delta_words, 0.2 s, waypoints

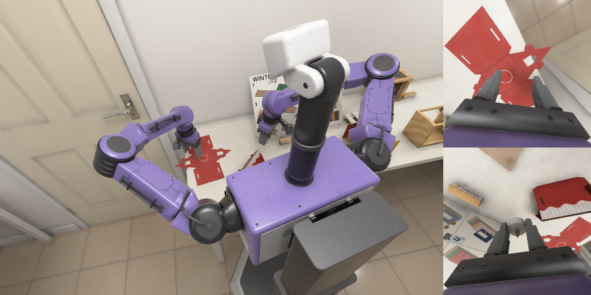R 105 723 684, -14 98 11, -59 1 -81, 34. L -214 765 676, 0 100 0, -87 0 49, 62. Base. Camera 829, -8 74 67, 99 11 0

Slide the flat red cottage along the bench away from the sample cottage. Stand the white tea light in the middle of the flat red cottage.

R left 69 up 4 cw 1 close 3 L left 15 up 4 away 50 cw 18 B500500500
